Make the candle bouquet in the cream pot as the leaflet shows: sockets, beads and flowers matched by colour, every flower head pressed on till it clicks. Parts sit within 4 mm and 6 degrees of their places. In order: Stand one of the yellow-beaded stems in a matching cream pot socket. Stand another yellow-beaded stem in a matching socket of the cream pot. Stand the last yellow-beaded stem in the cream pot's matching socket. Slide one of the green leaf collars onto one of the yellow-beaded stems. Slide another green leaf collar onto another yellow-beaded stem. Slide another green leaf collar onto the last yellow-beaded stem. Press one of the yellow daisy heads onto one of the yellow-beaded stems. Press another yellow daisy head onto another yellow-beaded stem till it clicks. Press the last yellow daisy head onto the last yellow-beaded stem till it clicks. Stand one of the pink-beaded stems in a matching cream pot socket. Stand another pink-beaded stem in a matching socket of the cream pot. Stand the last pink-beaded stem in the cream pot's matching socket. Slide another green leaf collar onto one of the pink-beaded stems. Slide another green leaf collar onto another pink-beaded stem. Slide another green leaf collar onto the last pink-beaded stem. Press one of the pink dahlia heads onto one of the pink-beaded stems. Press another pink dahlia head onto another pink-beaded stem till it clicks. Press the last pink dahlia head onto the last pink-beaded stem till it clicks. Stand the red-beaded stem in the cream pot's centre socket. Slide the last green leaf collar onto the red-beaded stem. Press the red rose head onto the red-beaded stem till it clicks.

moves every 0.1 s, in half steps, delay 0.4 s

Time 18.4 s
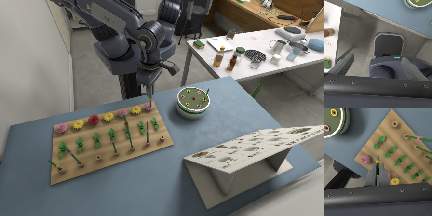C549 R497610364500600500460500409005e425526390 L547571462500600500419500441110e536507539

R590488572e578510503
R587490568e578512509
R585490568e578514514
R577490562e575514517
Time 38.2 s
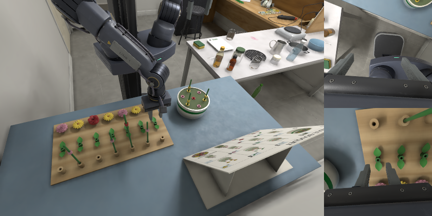C549 R501641358500600500407500464035e440538381 L547571462500600500419500441110e536507540

R499530502500500500465
R500514500
R500504500
hold
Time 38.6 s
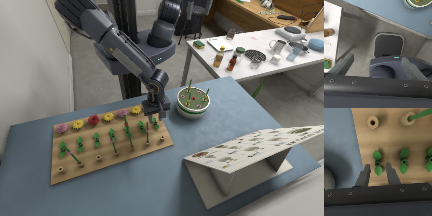C549 R500648358500600500407500464035e442542379 L547571462500600500419500441110e536507540

hold
hold
hold
hold
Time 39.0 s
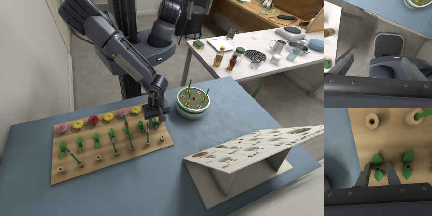C549 R501653357500600500407500464028e443544378 L547571462500600500419500441110e536507540

R497484501
R497464501500502500500
R499434502500508500500e481470516
R501412503500514500500
R503396503500518500500
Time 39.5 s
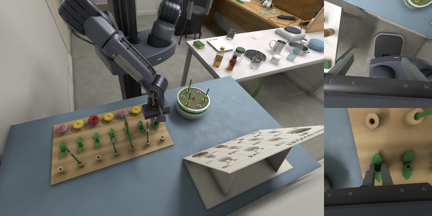C549 R501653357500600500407500464014e444544378 L547571462500600500419500441110e536507540

R512390509500520500500
R531400519500522500500
R555412530500522500500
R576438543502522501500e546490514
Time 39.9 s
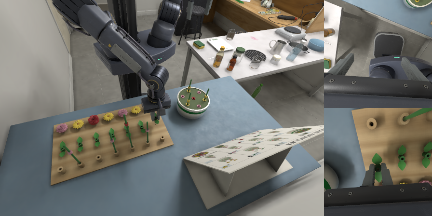C549 R500641357500600500405500469014e440538381 L547571462500600500419500441110e536508540

R590460550502522501500e561502509
R597476553500520500500e572510509
R597480553498518499500e577512513
R598480556498518499500e579514518
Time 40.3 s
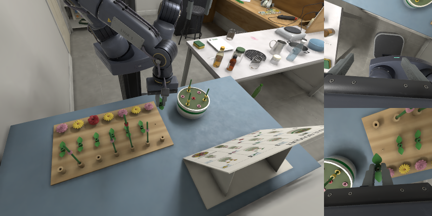C549 R507619361500600499401500484014e441528389 L547571462500600500419500441110e536508540

R595482552500518500500
R594484552501518498500
R584484548501516498500
R563488536498512499500
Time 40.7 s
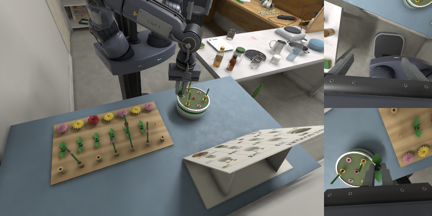C549 R527613372499600500400499500014e456530391 L547571462500600500419500441110e536507540

R540492524498508499500
R515496510
R503496503501502498500
hold
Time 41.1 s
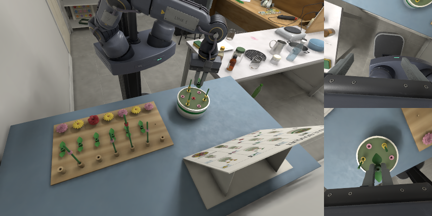C549 R547609383499600500401499513014e472533396 L547571462500600500419500441110e536508540

hold
hold
hold
R496500500
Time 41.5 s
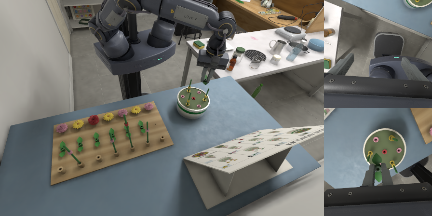C549 R553608386500600500401500517014e477535399 L547571462500600500419500441110e536508540

hold
R496498499
hold
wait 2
R509506499
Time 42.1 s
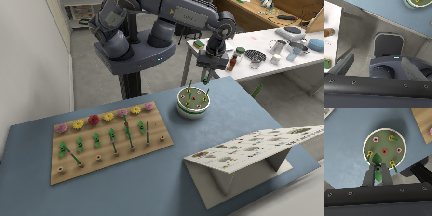C549 R553608386500600500401500517014e477535399 L547571462500600500419500441110e536508540

R521514495
R531524493
R531526493
R519526497
R504524500
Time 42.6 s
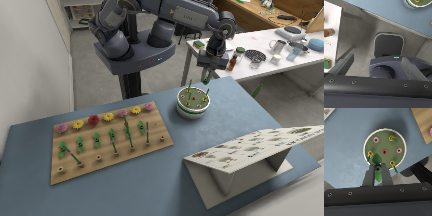C549 R553609385500600500401500517014e477535399 L547571462500600500419500441110e536508540

R497524501
R497526501
R497534501e504518489
R497542501e505522487
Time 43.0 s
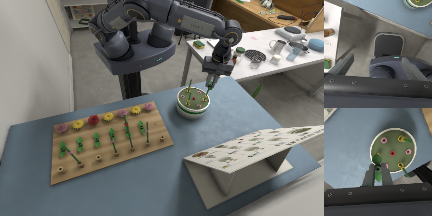C549 R560614384500600500401500517014e484542399 L547571462500600500419500441110e536508540

R497542501
R497530501
R497516501
hold
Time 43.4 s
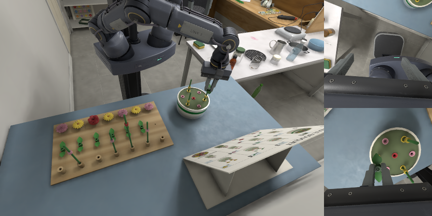C549 R560621384500600500401500517014e485544398 L547571462500600500419500441110e536508540

hold
R497500501500500500518
hold
hold
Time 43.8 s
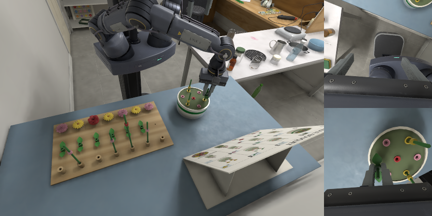C549 R560628384500600500401500517014e485547397 L547571462500600500419500441110e536507540

hold
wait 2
R497494501
R497482501
R497468501
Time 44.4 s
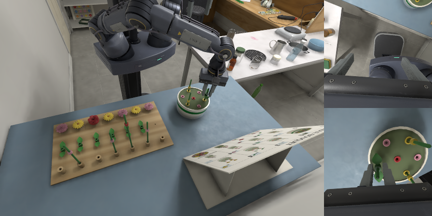C549 R560628384500600500401500517028e485547397 L547571462500600500419500441110e536507540

R498454499
R498444499
R496430500500496500500
R489426500500490500500
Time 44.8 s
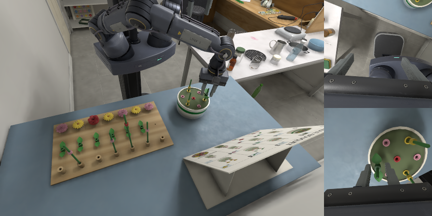C549 R559627384500600500401500517032e485546397 L547571462500600500419500441110e536507540

R472428489500484500500
R450444480500482500503
R427478472500482500500e436472473
R411512465500482500500
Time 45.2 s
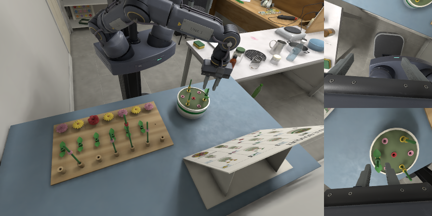C549 R559615384500600500401500516032e484542399 L547571462500600500419500441110e536507540

R402534459500482500500
R405540463502484501500
R405546463501486503500
R408546462499486502500
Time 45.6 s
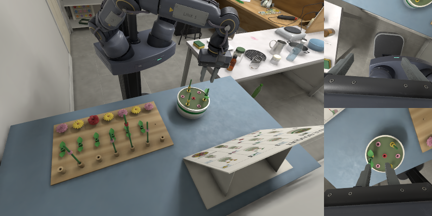C549 R550604380500600500400500503032e474534397 L547571462500600500419500441110e536508540

R406544461500484500500e432500477
R405544463500484500500e431502479
R405546463500486500500
R407544463500486500500
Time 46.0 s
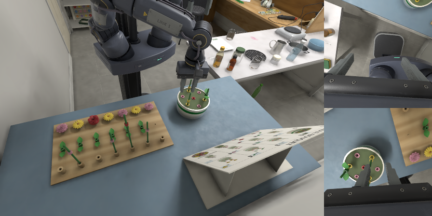C549 R530613371500600500400500491035e458531391 L547571462500600500419500441110e536508540

R406544461500486500500
R409544462500486500500
R413548464500486500500
R426550471500486500500e459522484
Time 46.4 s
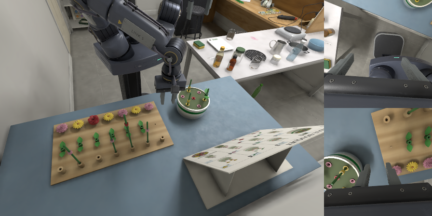C549 R510623363500600500402500480035e443531387 L547571462500600500419500441110e536508540

R453544484500488500500e474524483
R481534495
R496518500499498502500
hold
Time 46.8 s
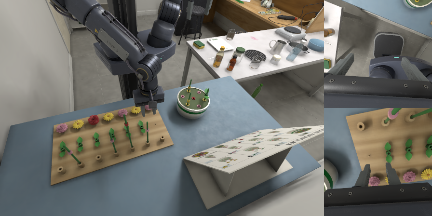C549 R491633355500600500405500469035e432532385 L547571462500600500419500441110e536508540

hold
hold
hold
hold
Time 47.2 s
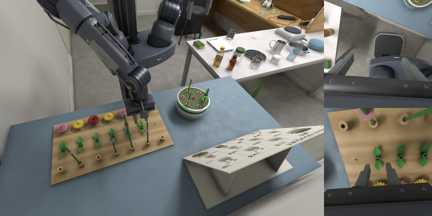C549 R485641352500600500407500464035e429536382 L547571462500600500419500441110e536508540

R501498503
hold
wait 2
R498510499
R499524497
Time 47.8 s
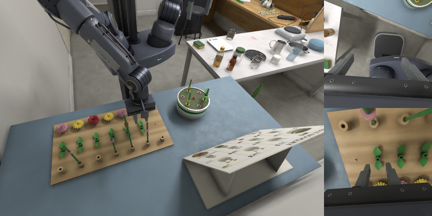C549 R485640352499600500407499464035e429536382 L547571462500600500419500441110e536508540

R499540497
R500548500
R499542502
R499528502498500499465
R499514502
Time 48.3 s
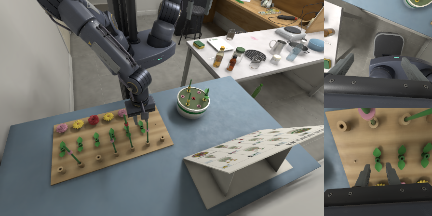C549 R485643352499600500407499464035e430537381 L547571462500600500419500441110e536508540

R499506502
hold
hold
hold
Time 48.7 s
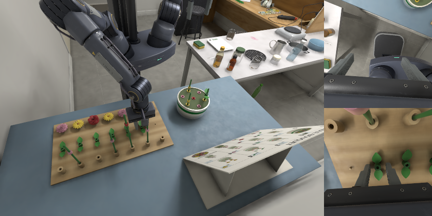C549 R485652351500600500407499464035e432542378 L547571462500600500419500441110e536508540

hold
hold
hold
R499484502500498500500
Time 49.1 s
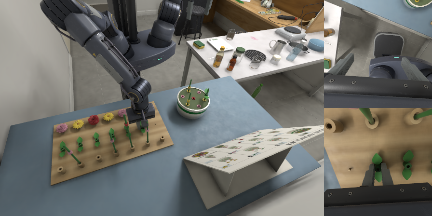C549 R485653351500600499407499464014e433542378 L547571462500600500419500441110e536508540

R500466504500494500500
R500450517500480500500
R500444532500466500500e475470520
R505448547500462500500
R512456556502460501500
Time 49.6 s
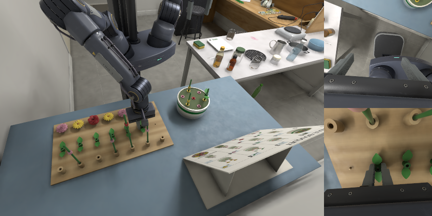C549 R485651351500600499407499463014e432542378 L547571462500600500419500441110e536508540

R527460556502460501500
R541462548500460500500
R551466539500462500500
R561466537500460500500
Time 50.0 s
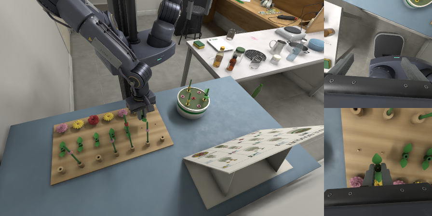C549 R486640359500600499418499443014e428535383 L547571462500600500419500441110e536508540

R566466534500460500500
R564466534500462500500
R564466534501462498500e535512492
R564466534501460498500
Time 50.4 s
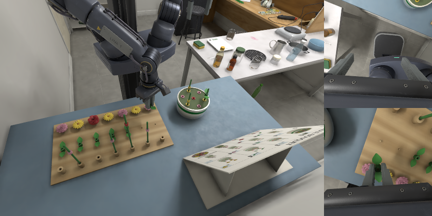C549 R495632368500600499439499421014e431531386 L547571462500600500419500441110e536508539

R564468534500460500500
R562468533500462500500
R564466534500462500500
R564466534500460500500
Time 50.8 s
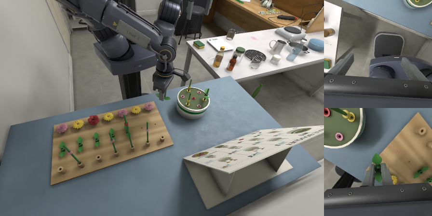C549 R509625376500600500464500407014e438532385 L547571462500600500419500441110e536507540

R562468533500462500500
R564466534500460500500
R564466534500460500500e554518506
R562468533498462499500e553520508
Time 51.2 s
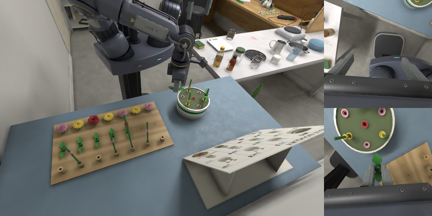C549 R523618383500600500493500400014e448534385 L547571462500600500419500441110e536507540

R548476525498470499500
R534482518501480498500
R518488509501488498500
hold
